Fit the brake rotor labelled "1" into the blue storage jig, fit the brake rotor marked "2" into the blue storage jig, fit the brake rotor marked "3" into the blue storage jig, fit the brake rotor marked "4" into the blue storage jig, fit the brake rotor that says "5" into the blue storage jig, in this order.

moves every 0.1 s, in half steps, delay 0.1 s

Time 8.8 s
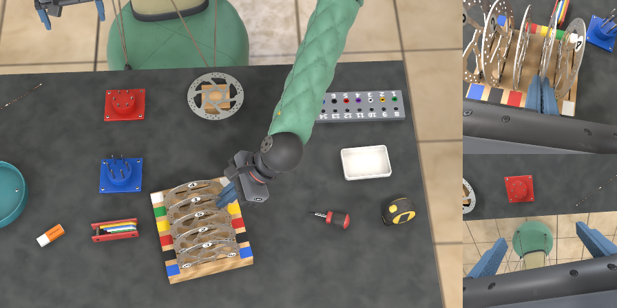C561 R394824518500600500402500481110e274785550 L474869426438577483475502597002e546783551

L500464502
L501434504
L503412503e483470496
L503396503
L501394504
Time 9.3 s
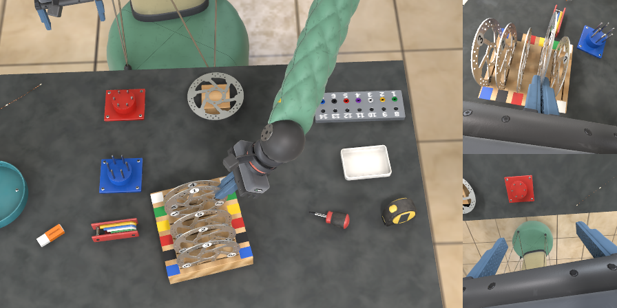C561 R394824518500600500402500481110e274785550 L474855426438577483475502597002e546776553

L500390502
L501394504500500502500
L490416511508496506500
L480444520518492512500
L468482527525488518500
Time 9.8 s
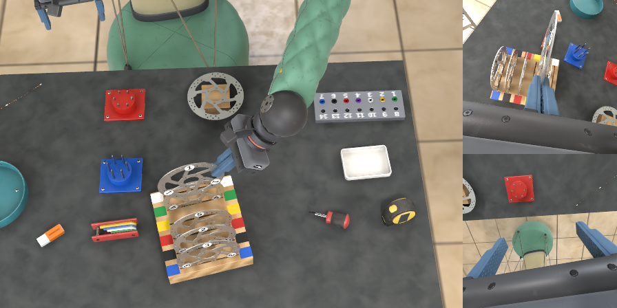C561 R394824518500600500402500481110e274785550 L472831428437576484473498596002e545763556

L464512530528486522500
L463530532529484524500
L463532532531484523500
L461530535531484523500
L459528535531486523500e491546482
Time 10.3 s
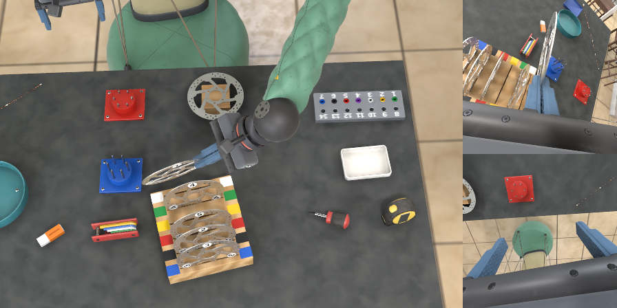C561 R394824517500600500402500481110e274785550 L463836435425566494464467587002e547768555

L459530535531484523500e493548481
L459528533529484524500
L461528533528484522500
L461530535531486523500
L459528535531486523500
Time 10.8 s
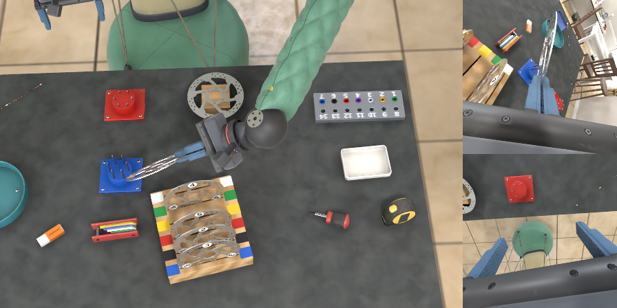C561 R394824518500600500402500481110e274785550 L452844443414551498462439569002e550776555

L461528533529484524500
L459524533528484522500
L459528535531484523500
L457524534531484523500
L459526533531484523500
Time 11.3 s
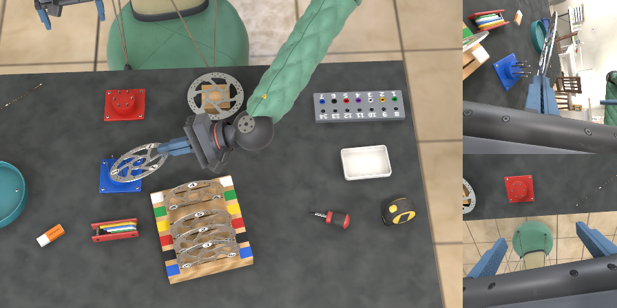C561 R394824518500600500402500481110e274785550 L441852451406534497468416544002e554786555

L459524533528486522500
L459524533528486522500
L457524534529484524500
L457524534531484523500
L463524532528486522500
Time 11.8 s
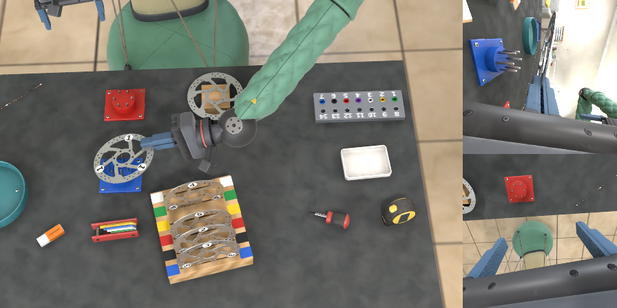C561 R394824518500600500402500481110e274785550 L429860459402517490482403516002e558800556

L466522527523488519500
L476534520516492514500
L488540511508496508500
L498538507503498503500
L499522504
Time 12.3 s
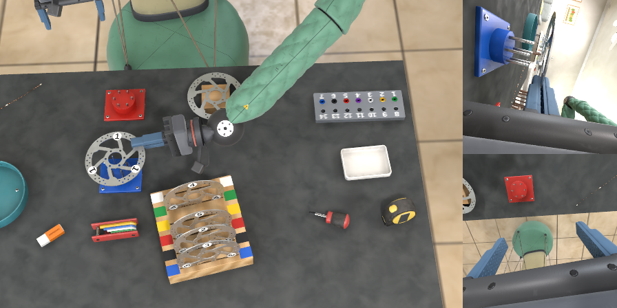C561 R394824518500600500402500481110e274785550 L423869463402507484493400499002e559815557

L501508504
hold
hold
L500502502
L500508502
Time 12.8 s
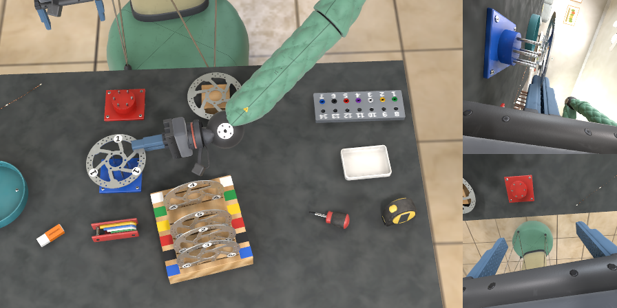C561 R394824518500600500402500481110e274785550 L423871464402507484493400499002e559817557

L502510501
L502510501
L502508501
L500508502500498500500
hold
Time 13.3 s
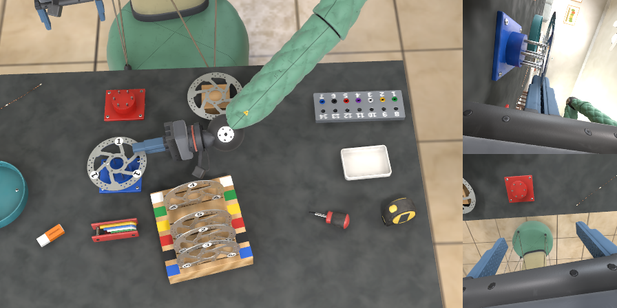C561 R394824518500600500402500481110e274785550 L423874464402507484493400499002e558819557

hold
hold
L502502501
L502508501
L500510502
L500508502500500500512
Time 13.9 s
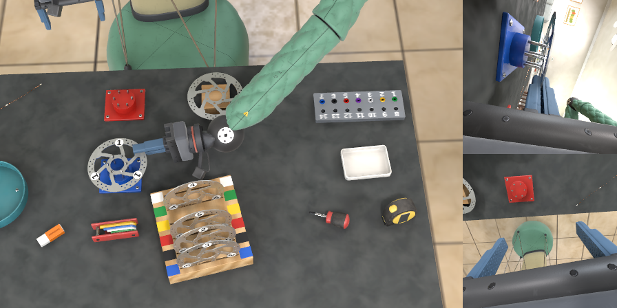C561 R394824518500600500402500481110e274785550 L423876464402507484493400499002e558821557

L500504502
hold
hold
L503496503
L514496505
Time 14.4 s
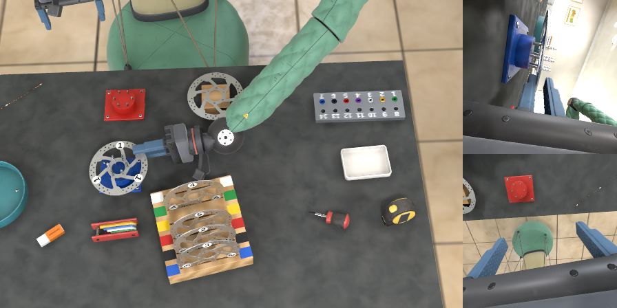C561 R394824518500600500402500481110e274785550 L423878463402507484493400499014e557822557

L529496507
L548494510
L557488512
L546462509495500497500
L517440504488504495500
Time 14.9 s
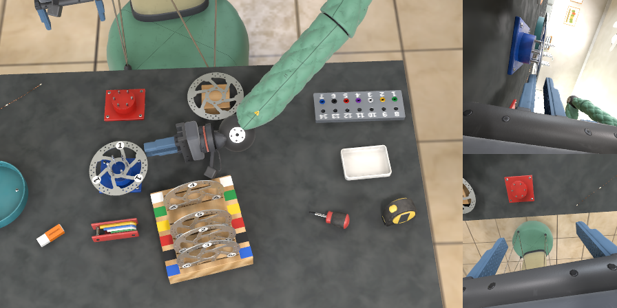C561 R394824518500600500402500481110e274785550 L431877465402507484493400499014e563820560

L496452499481508488500
L487480497475510482500
L484498496470510479500
L486500495470510479500
L484498496468510479500
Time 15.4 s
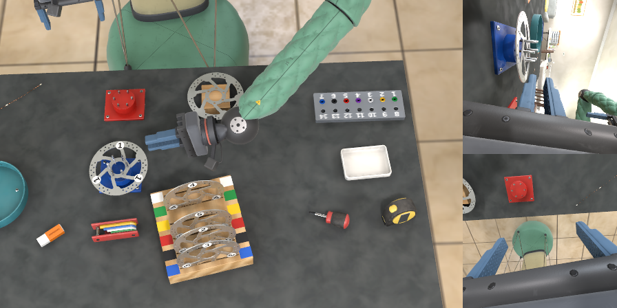C561 R394824518500600500402500481110e274785550 L431869464402516488482403517014e562809559

L484498496470510479500
L484498496470510479500
L484498496470510479500
L484500496470510479500
L486498493470510479500
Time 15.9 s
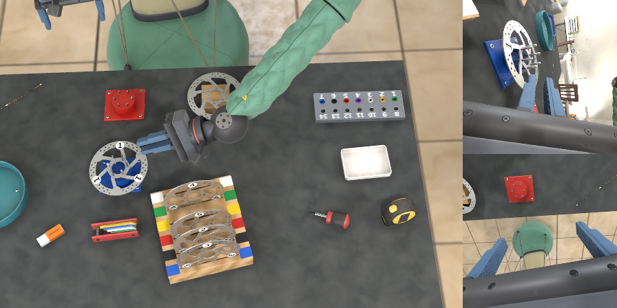C561 R394824518500600500402500481110e274785550 L427870463405531490468417545014e557801555

L486498493468512479500
L486498493468512479500
L488500495470510479500
L486498493470510479540
L486498493470510479540
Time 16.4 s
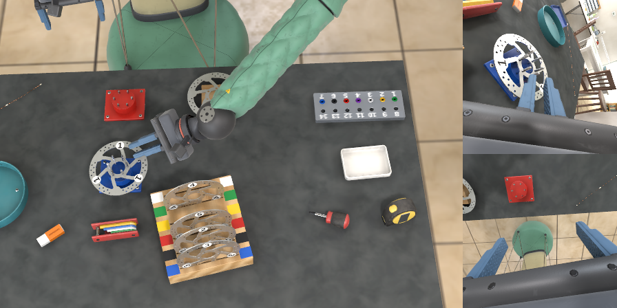C561 R394824518500600500402500481110e274785550 L423871460411545488460439569014e550792552

L486496493470510479540
L486496493470510479540
L488498493470510479540
L486498493468510479540
L486498493468510479540
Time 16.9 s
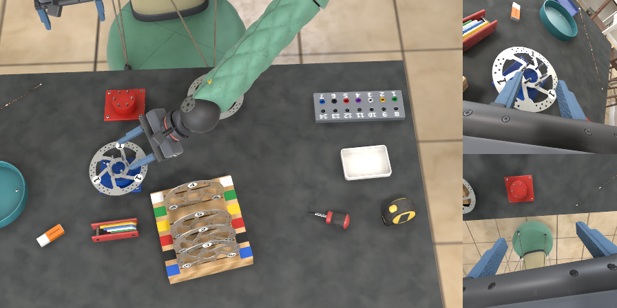C561 R394824518500600500402500481110e274785550 L419871458420557482459468585061e543782550

L488498493470510481527
L490500492475508482500
L492516494480506487500
L495534497487504491500
L498544500493502496500
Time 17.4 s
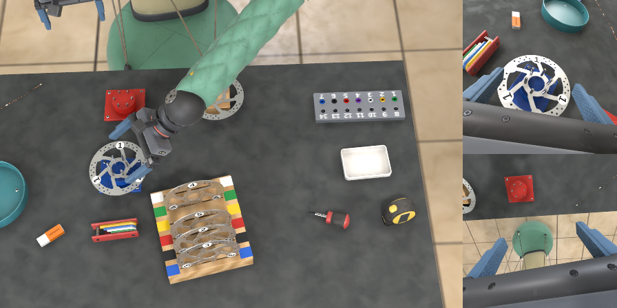C561 R394824518500600500402500481110e274785550 L416872455427564474463496593110e535774548

L502536501
L503528503
L500516502
L499508502
hold
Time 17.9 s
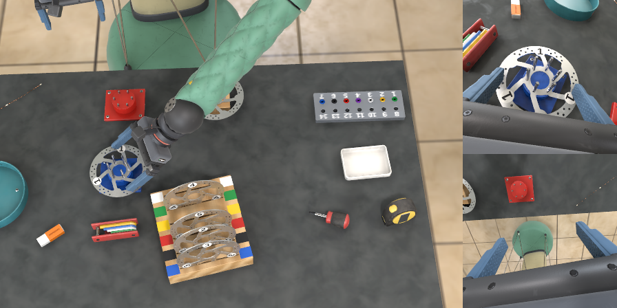C561 R394824518500600500402500481110e274785550 L416882455428564472464500593110e534780546

hold
hold
L503488503
L503472503
L504444501
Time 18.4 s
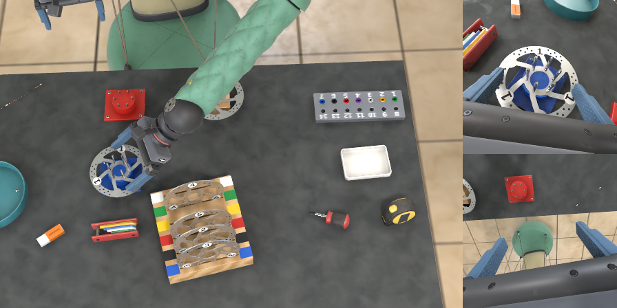C561 R394824517500600500402500481110e274785550 L416881455428564472464500593110e534780546

L510422498500500498460
L530412486500502498460
L551414473501504496460
L571426461503504495460
L576434458501504496460
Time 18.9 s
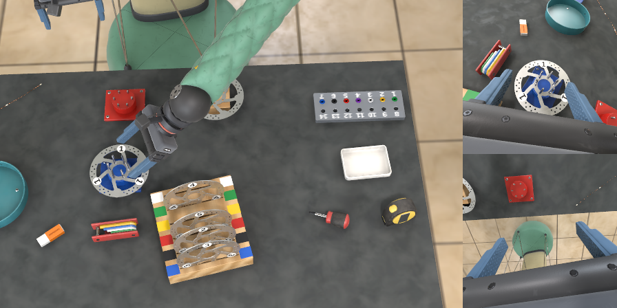C561 R394824518500600500402500481110e274785550 L423862451430566474465500594074e536768550

L579436455501502496460
L580438457500502494460
L581442454500504494500
L587450453500504494500
L590468450503504495500
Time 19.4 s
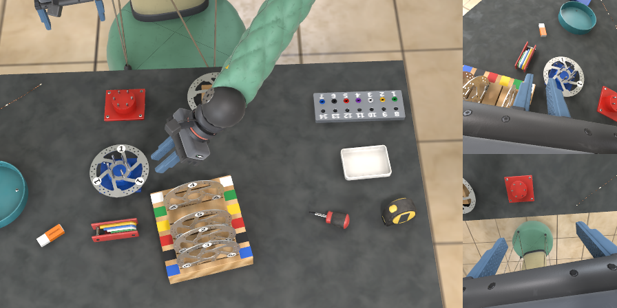C561 R394824518500600500402500481110e274785550 L443847439432569476468501595022e541762554

L594484447500504494500
L594502447500504494500
L594514449500504494500
L589528453500504494500
L585532453500504494500
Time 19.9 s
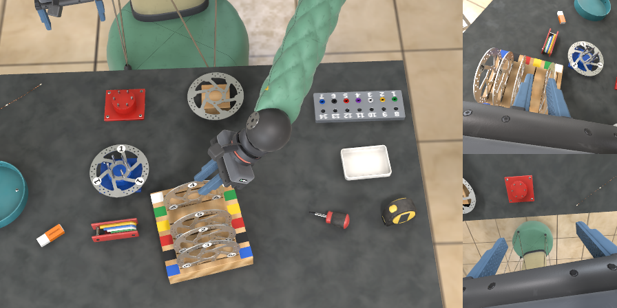C561 R394824517500600500402500481110e274785550 L467847424435573480472501596022e542769553

L578532457501502496500
L573530461501502496500e464592464
L557524471501502496500e463586468
L544520478
L531512486500500498500
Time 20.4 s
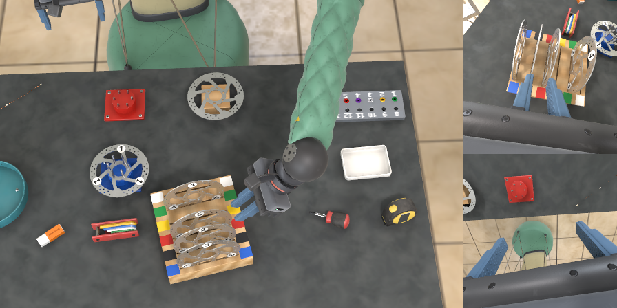C561 R394824518500600500402500481110e274785550 L485855414437576483475501597022e539784548

L521506493
L510498499500500498500
L503498503
hold
hold
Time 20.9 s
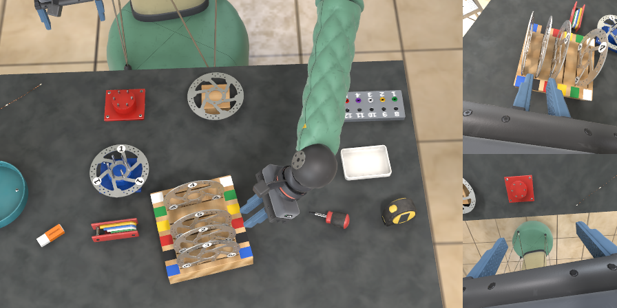C561 R394824518500600500402500481110e274785550 L489857412438577483475501597022e537788546

L494506501
L485516498498500500500
L472530497
L466538494
L466538494
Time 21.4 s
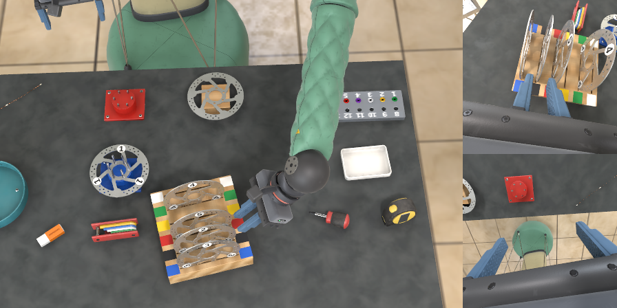C561 R394824518500600500402500481110e274785550 L484862411438577483475502597022e535791545

L470532495
L481522499
L490512502
L497504503
hold
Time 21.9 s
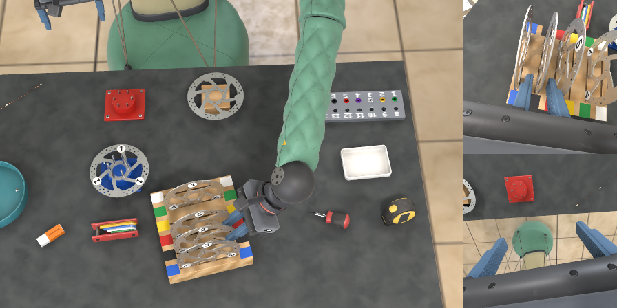C561 R394824518500600500402500481110e274785550 L479869409438577483475502597022e530796542

hold
L501496506500500500478
hold
hold
L501496504
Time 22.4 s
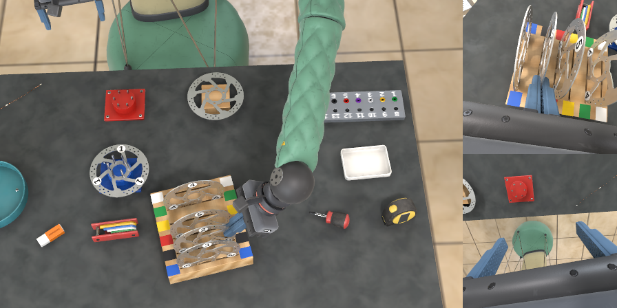C561 R394824518500600500402500481110e274785550 L478869409438577483475502597002e529796542

hold
hold
L501484504
L501466504
L501436504
L501414506
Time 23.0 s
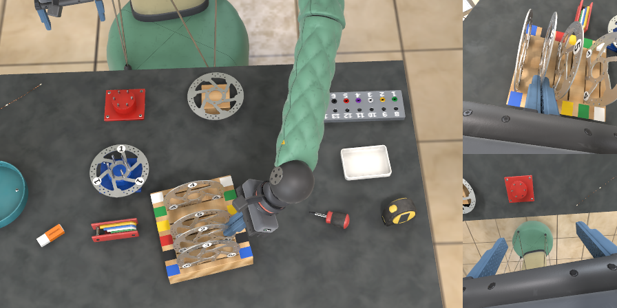C561 R394824517500600500402500481110e274785550 L478866409438577483475502597002e529795542

L503398505
L503394503
L503392503e463474491
L499394504
L489408515507496504500
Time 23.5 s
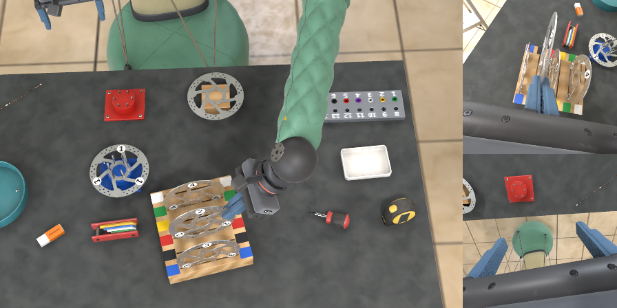C561 R394824518500600500402500481110e274785550 L479842409438577483475502597002e530782544

L480432526515492511500
L470472537521488517500
L463504542526486522500
L460520545529486524500
L458522546531486523500
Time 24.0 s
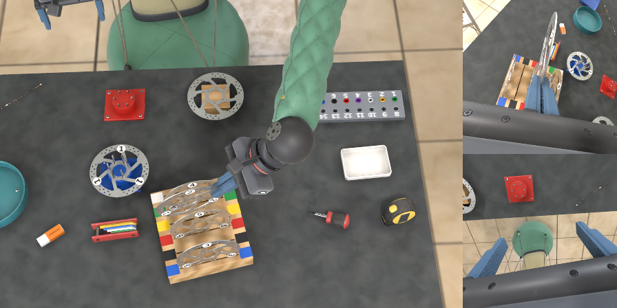C561 R394824518500600500402500481110e274785550 L472830415432572488468485594002e533775547

L459522548530484521500
L457522550530484521500
L459520548529486524500
L457522548529486524500e507538496
L458520546528486522500e505534495
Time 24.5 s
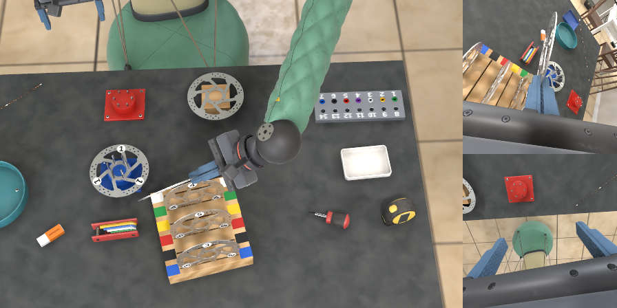C561 R394824518500600500402500481110e274785550 L461837426420560496462454580002e541778550

L459518548530486521500
L457520550531484523500
L457520548529484524500
L458518546529486524500
L456516546528486522500
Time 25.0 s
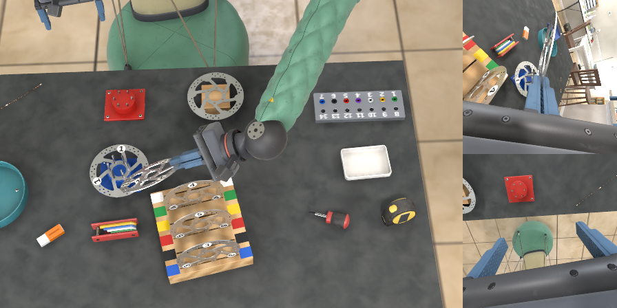C561 R394824518500600500402500481110e274785550 L449843438410544498463428559002e548783552

L456518546528484522500
L457516548528484522500
L455518549531486523500
L456516546531486523500
L454518547531486523500
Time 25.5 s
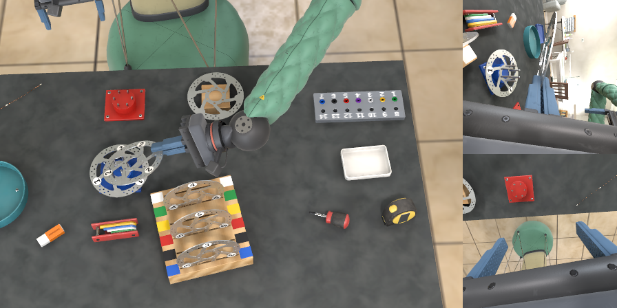C561 R394824518500600500402500481110e274785550 L438848449404527494472410533002e555791555

L456516546528484522500
L456520546528484522500
L458526546526486522500
L470550535521490517500
L485568520511494512500
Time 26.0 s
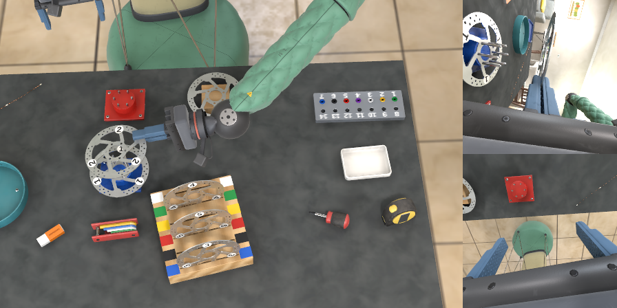C561 R394824518500600500402500481110e274785550 L425854461402511486488401505002e560805557

L494572510505498505500
L497556505
L501538504
L501520504
L501508504
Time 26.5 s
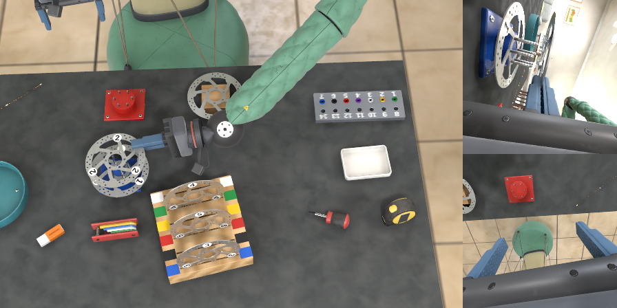C561 R394824517500600500402500481110e274785550 L423870463402507484493400498002e559819558

hold
hold
hold
L502500501499498502500
L502506501
L502510501
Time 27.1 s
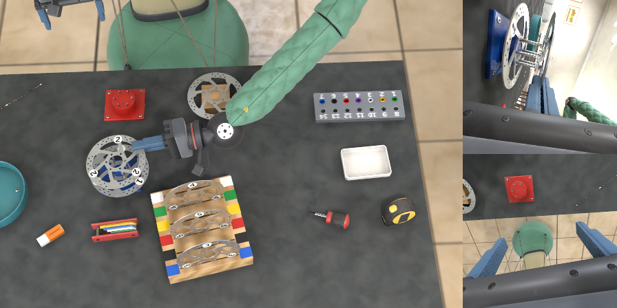C561 R394824518500600500402500481110e274785550 L423872463402507484493400499002e559820558

L500508502
L500508502
L500508502
hold
hold
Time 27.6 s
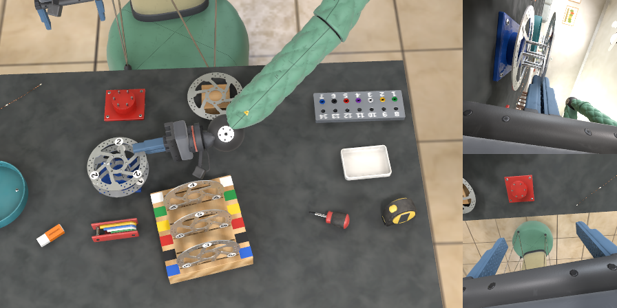C561 R394824518500600500402500481110e274785550 L423875463402506483494400499002e559823558

hold
L500502502
L500508502
L502512501
L502508501500500500512
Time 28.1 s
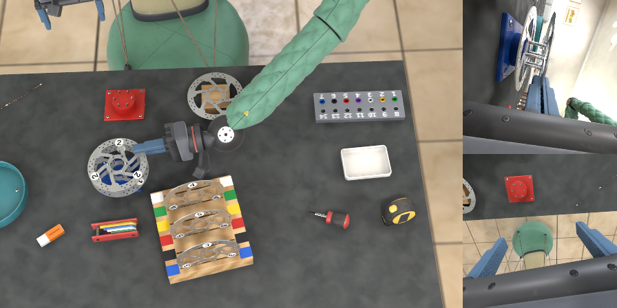C561 R394824518500600500402500481110e274785550 L423876464402507483493400499002e559824558

hold
L500498502
hold
L503496503
L514496505
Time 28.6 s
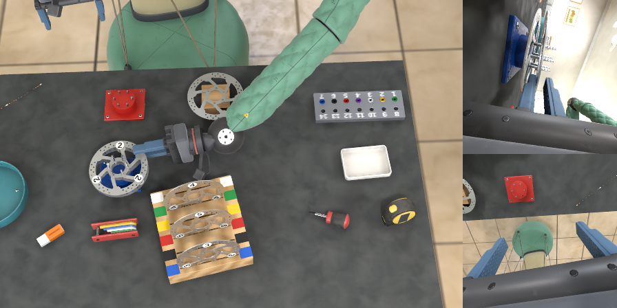C561 R394824518500600500402500481110e274785550 L423878463402507483493400499014e558825558

L526496506
L546496509e515492509
L559488512
L548462508495502497500
L520440505490504492500
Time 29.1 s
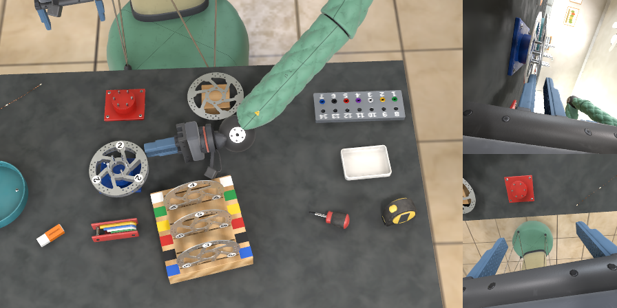C561 R394824518500600500402500481110e274785550 L431877465402507483493400499014e563822561

L496450501480508487500
L485480498473510482500
L482498494470510481500
L486498493470510479500
L487500497470510479500
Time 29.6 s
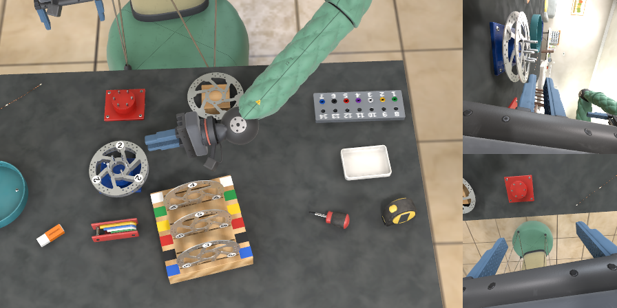C561 R394824518500600500402500481110e274785550 L431869464402516487482403518014e563811559

L485498498468510479500
L485500498470510479500
L484498494470510479500
L484498494470510479500
L486498493470510479500
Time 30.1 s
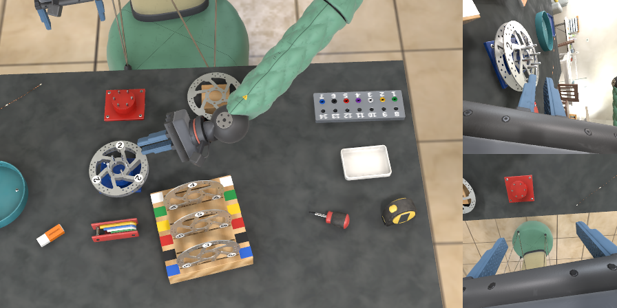C561 R394824518500600500402500481110e274785550 L427870462405531490468417545014e557802555

L486496493470510479500
L484498496468512479500
L486498495468512479500
L486500493470510479540
L485496491470510479540
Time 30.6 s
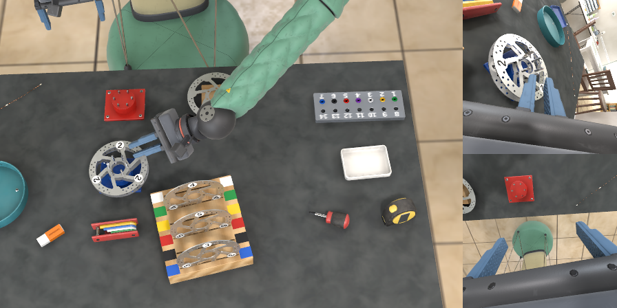C561 R394824518500600500402500481110e274785550 L423871460411545488460439569014e551794552

L486498493470510479540
L486498493468510479540
L486498493468510479540
L488496493470510479540
L486496493470510479500
